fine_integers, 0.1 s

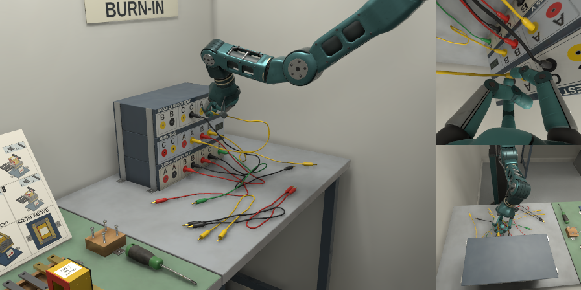R 680 -42 1061, 57 -35 -74, 82 24 52, 19, tips 0 30 106, 11 6 150, -10 6 150. Base. Camera -129 1079 1441, 55 -77 -34, -82 -58 -1
67981,-4167,106143,15860,18203,1568,1921,0,2961,10600,1076,621,15029,-1012,584,14986,0,0,0

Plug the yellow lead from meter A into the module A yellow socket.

68172,-4144,106228,15958,18195,1449,1927,0,2952,10611,-1014,-573,13468,1087,-615,13425,2,0,-3
